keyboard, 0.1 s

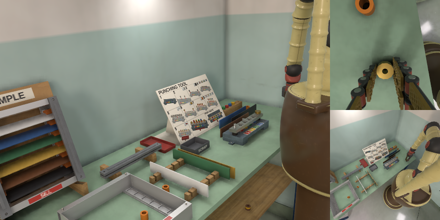R 654 638 1558, 0 100 -1, 56 -1 -83, 30. Base. Camera 1483, -2 33 94, 100 7 0

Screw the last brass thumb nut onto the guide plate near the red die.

> r13 x30
